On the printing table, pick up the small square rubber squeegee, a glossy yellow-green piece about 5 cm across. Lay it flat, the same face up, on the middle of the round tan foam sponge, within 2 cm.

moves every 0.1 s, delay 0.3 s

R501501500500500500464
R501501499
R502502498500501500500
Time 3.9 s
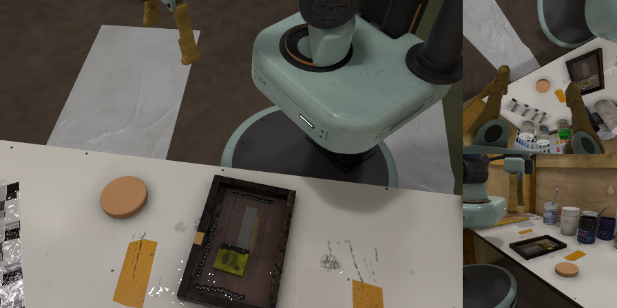C554 R478614385500600500560500420100e526535385

R504506493500503500500
R506510487500506499500
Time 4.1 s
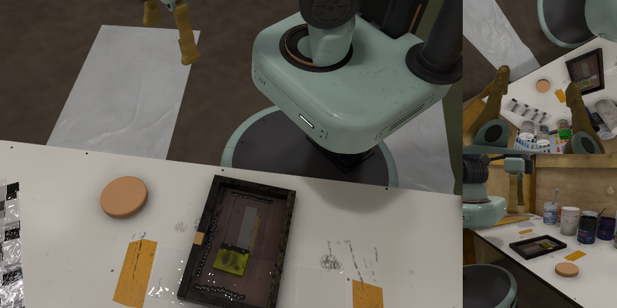C554 R478614384500600500560500420100e526535385

R508514479501508499500
R511519473501511498500
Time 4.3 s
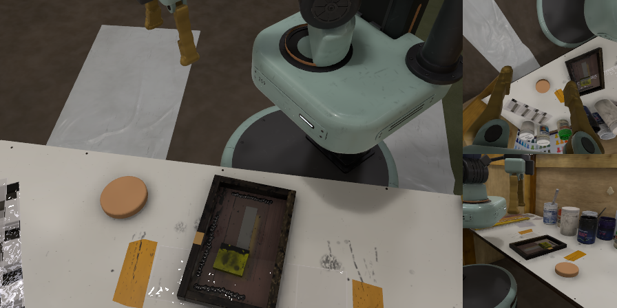C554 R479615383500600500558500419068e526535384

R514523467501513498500
R515526462501515497500
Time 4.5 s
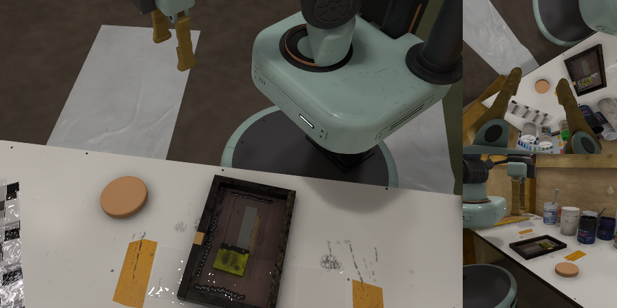C554 R480618379501600501553500415064e526536383

R516528459500516497500
R516528458499517497500
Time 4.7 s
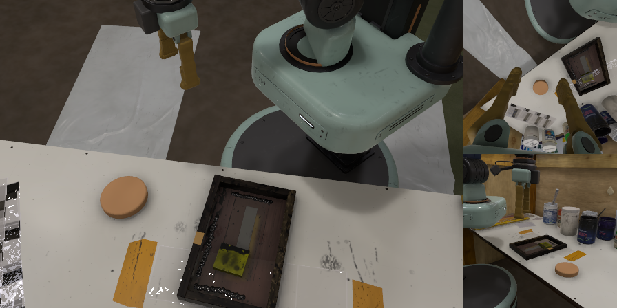C554 R483623372503600503545501411064e524536381

R517528458499517497500
R516529458499517497500
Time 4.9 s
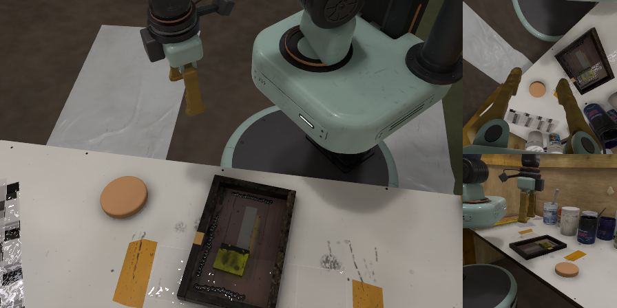C554 R486629363506600504534501406064e520537377

R516529458499517497500
R516528458498517496500
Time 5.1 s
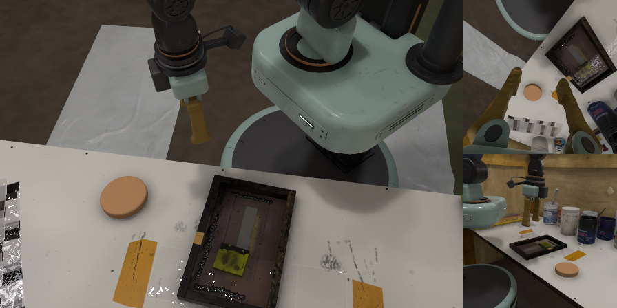C554 R489635354508600503522501403064e516540372

R516528457498517496500
R516528458498517497500
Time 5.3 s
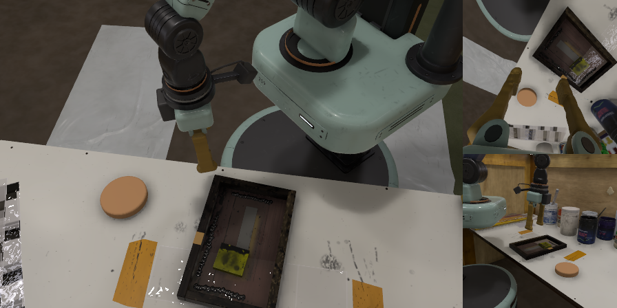C554 R493641345511599503510502401064e513543366

R515526460498516497500
R513524464497514497500
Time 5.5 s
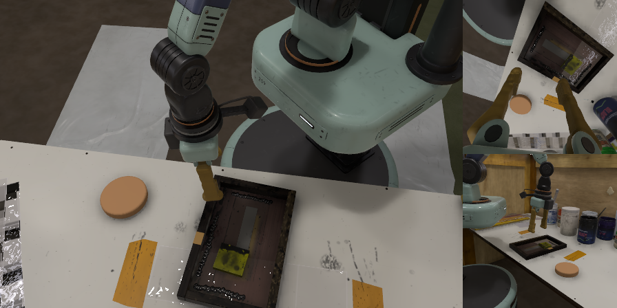C554 R496647336514599501498502400064e511548359

R511520470497512498500
R509515476498510498500
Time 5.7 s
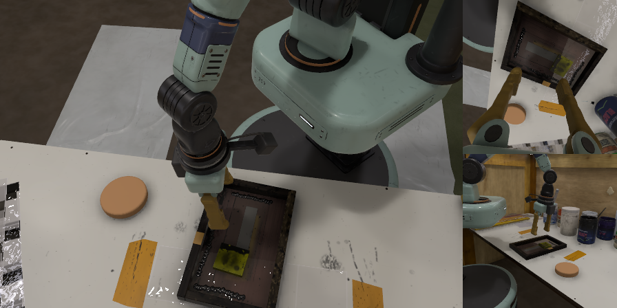C554 R500653328516599500486502401064e510553352

R506510483498507499500
R503506490
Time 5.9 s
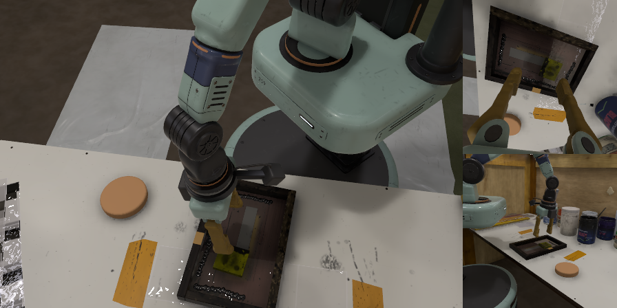C554 R502657321517598497477501403064e510558348

R501503496498502500500
R500501499
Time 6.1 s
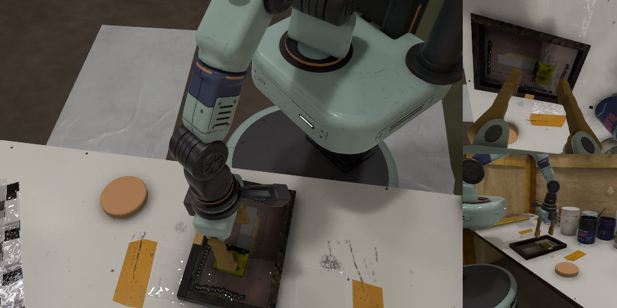C554 R504659318518598496472501404064e511560346

hold
hold
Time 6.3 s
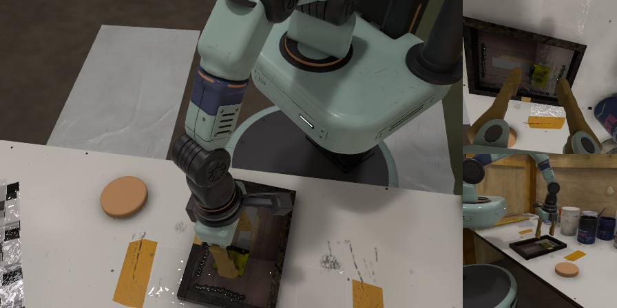C554 R504660316518598495471500404064e511561345

R500505501
R499510501
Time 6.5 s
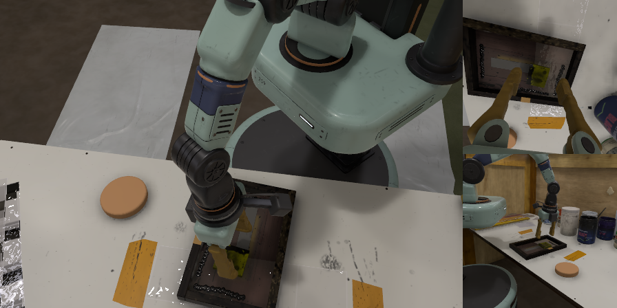C554 R504660316518598494470500405064e511561345

R499516502
R499520502
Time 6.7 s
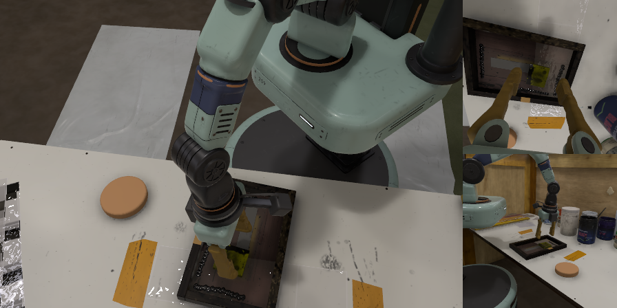C554 R504661316518598494470500405064e510561345

R500519501
R500515501
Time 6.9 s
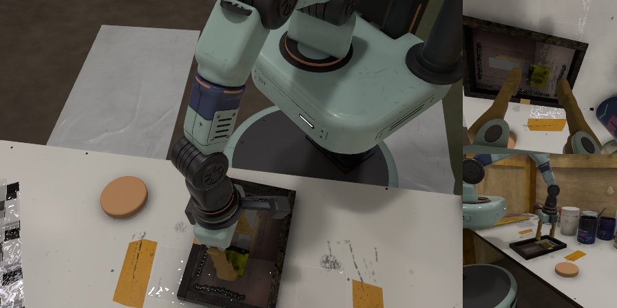C554 R503664317518598494470500405064e509564344

R501510501
R500506500
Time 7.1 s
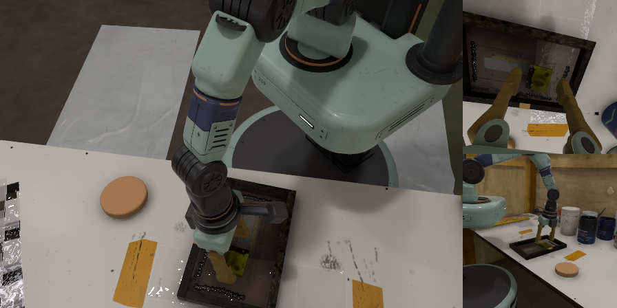C554 R503668317518598494470500405064e508567343

hold
R501501501
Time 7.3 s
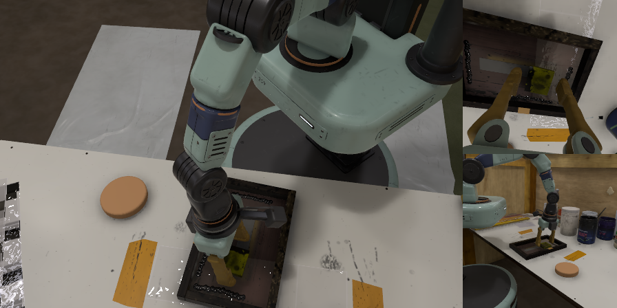C554 R503671317518598494470500404064e508569342

R501500501500501500473
hold
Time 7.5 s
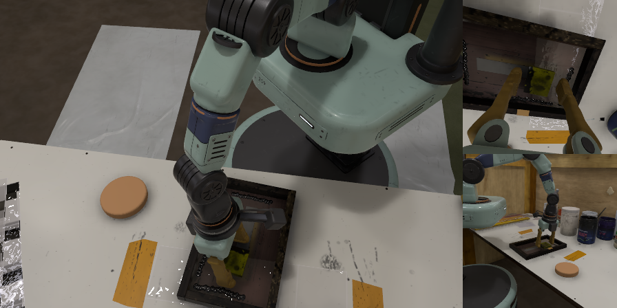C554 R503671317518598494470500404064e508569342

R501500501500500500500
hold
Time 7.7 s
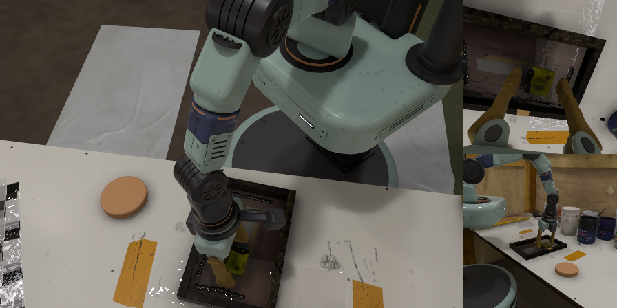C554 R503671317518598494470500405064e508569342

hold
hold
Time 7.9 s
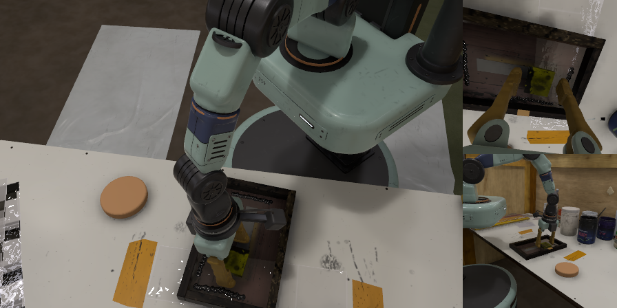C554 R503671317518598494470500405059e508569342

hold
R500495500
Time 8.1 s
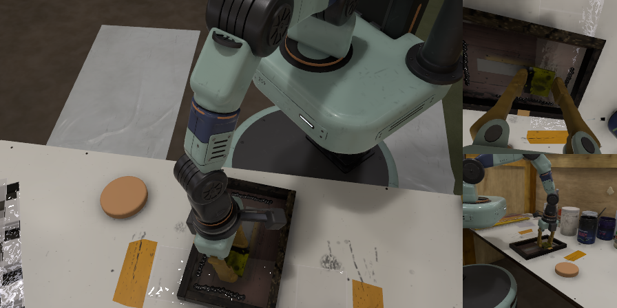C554 R503671317518598494470500405044e508569342

R500489500
R501482501
R501479501
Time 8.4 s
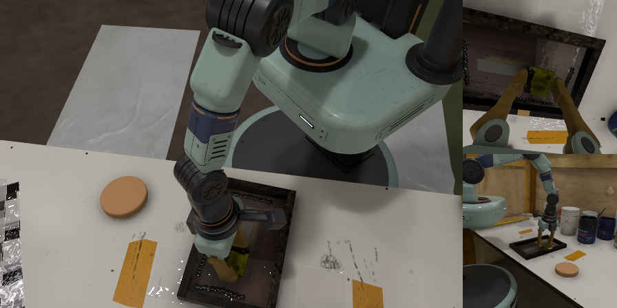C554 R503671317518598494470500405044e508568342

R501481501
R501486501
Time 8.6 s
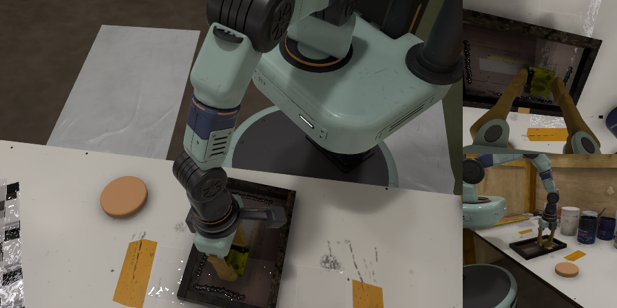C554 R503668317518598494470500405044e509565344

R501493501
hold
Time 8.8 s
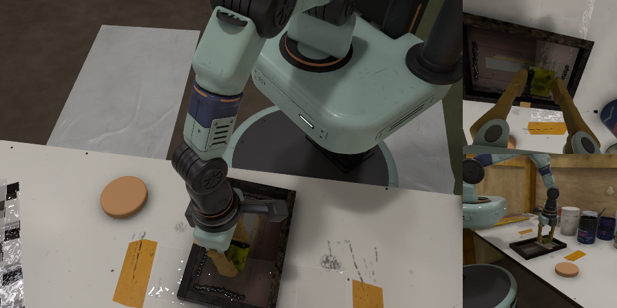C554 R503663317518598494470500405044e510562345

hold
hold
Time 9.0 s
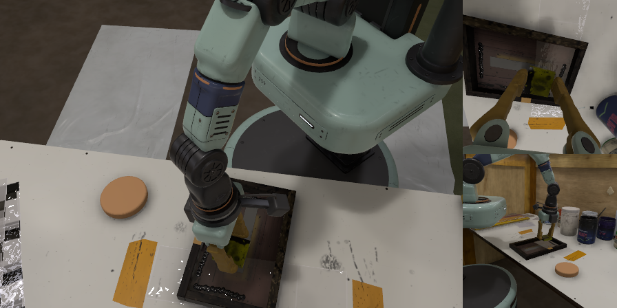C554 R503660317518598494470500405044e510561346

hold
R497499503500501500500
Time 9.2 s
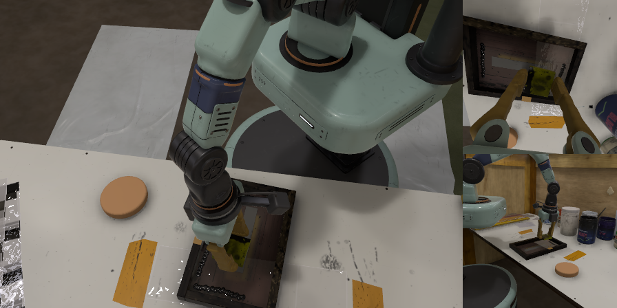C554 R503660317518598494470500405044e510561346

R491498506500503500500
R480497512500507500500
R470497518500510500500
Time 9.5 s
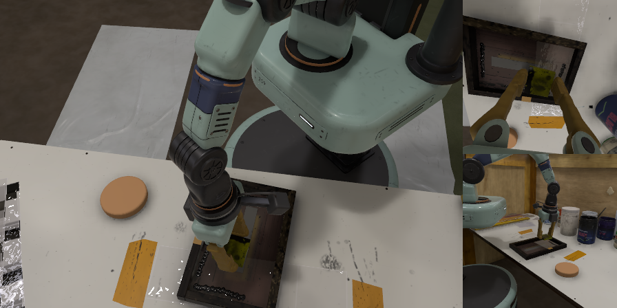C554 R502660317518598494469500405044e510561346

R462498524500512501500
R457500528501514501500
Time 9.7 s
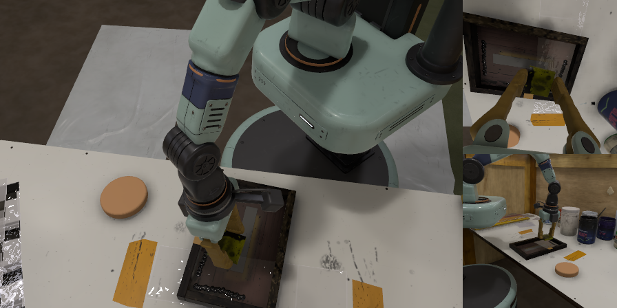C554 R499659319518598493465500406044e508560348

R453502529501516501500
R452504530501516501500
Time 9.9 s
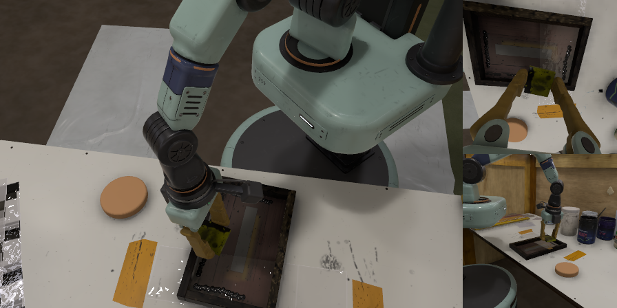C554 R490659324518598491457500410044e503560352

R453507530501516501500
R454510529501515501500
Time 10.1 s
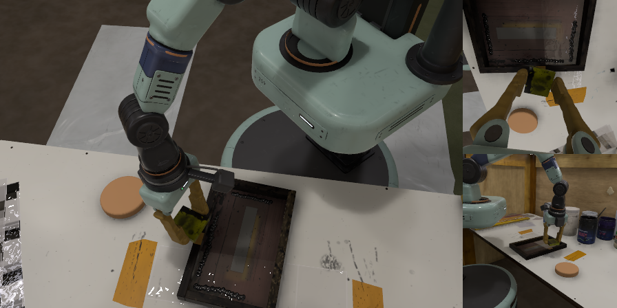C554 R480659330517598489447500415044e498562356

R459511526501513502500
R465510522501512502500
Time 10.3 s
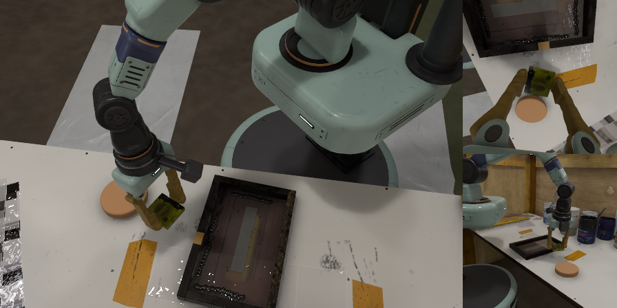C554 R470660336516598487437500422044e493566361

R476508516501509502500
R486506509501505501500
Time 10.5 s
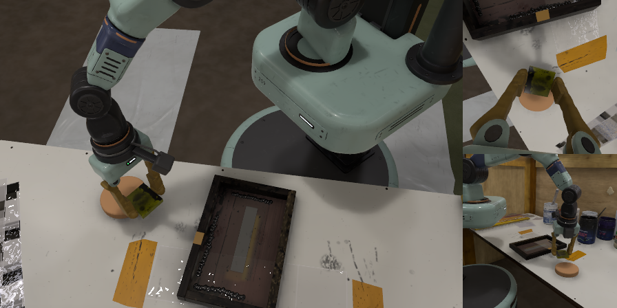C554 R461662341515598486430500429044e489571365

R494503504
hold
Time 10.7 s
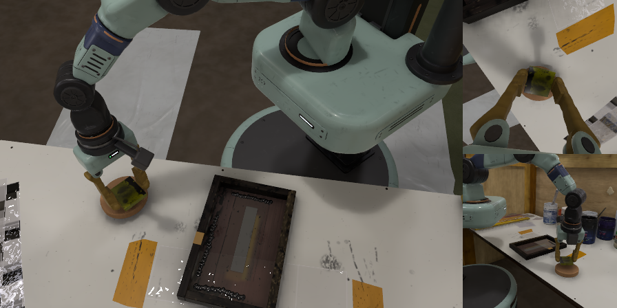C554 R455664345513598485425500434044e486575367

hold
hold
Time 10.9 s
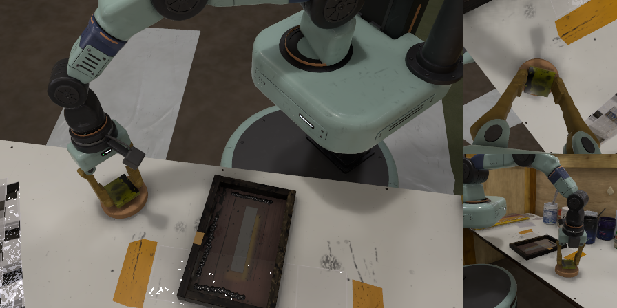C554 R453665346513598486424501435044e486576368

hold
hold
R502500500
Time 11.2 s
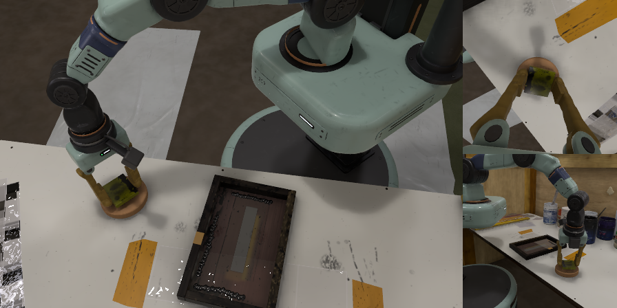C554 R453665346513598486424500435044e486576368

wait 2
R502500501
hold
R502501501
R502504501
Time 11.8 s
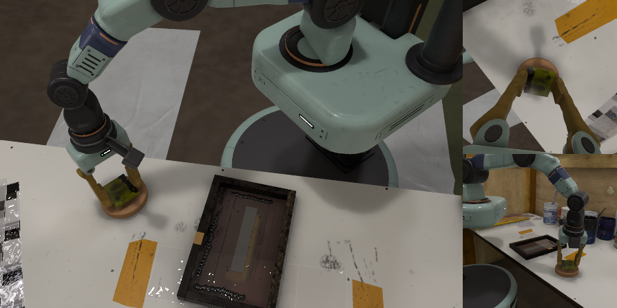C554 R453665346513598486424500435044e486576368

R503507501500500500527
R502506501
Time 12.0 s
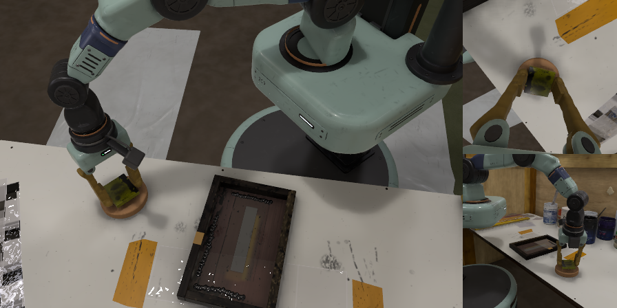C554 R454665346513598486424500435044e486576368

hold
hold
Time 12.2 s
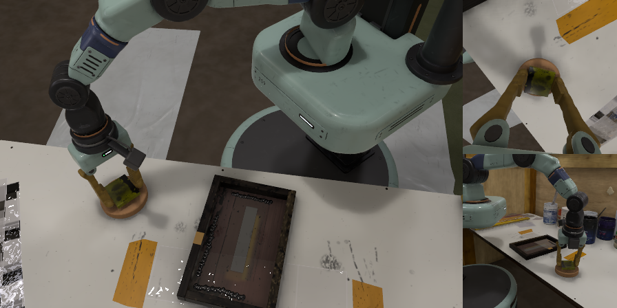C554 R454666346513598486424501435044e486577368

hold
hold
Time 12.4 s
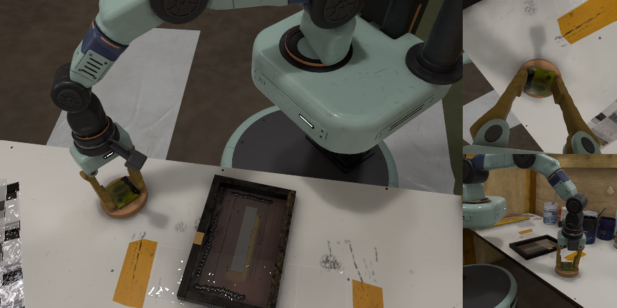C554 R454667346513598486424501435059e486577368

R502499501
R501492501
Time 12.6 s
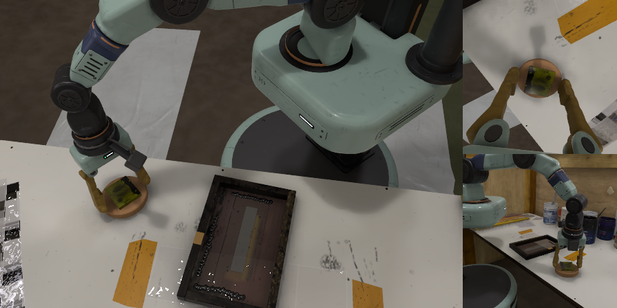C554 R454667346513598486424500435071e486577368

R500483501
R500471502
